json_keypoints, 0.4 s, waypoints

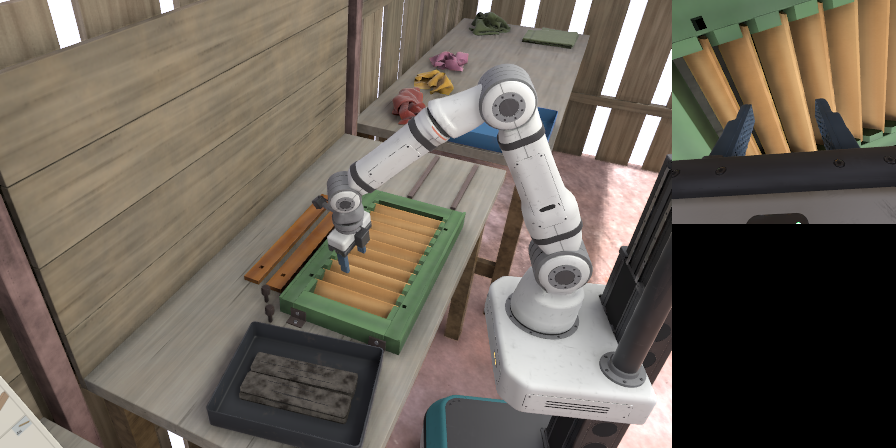R 509 -58 903, -10 -22 -97, -48 -85 24, 60. Base. Camera 447 956 1733, 9 -81 -58, -99 -12 2
{"arm": {"points": [521.9, -32.1, 1019.7, 528.4, -24.4, 893.6, 490.3, -92.0, 912.9]}, "base": [0.0, 0.0, 0.000]}

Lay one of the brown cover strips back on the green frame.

{"arm": {"points": [578.0, -100.6, 1020.9, 598.0, -95.1, 896.1, 532.8, -139.5, 909.3]}, "base": [-0.1, 0.0, 0.000]}
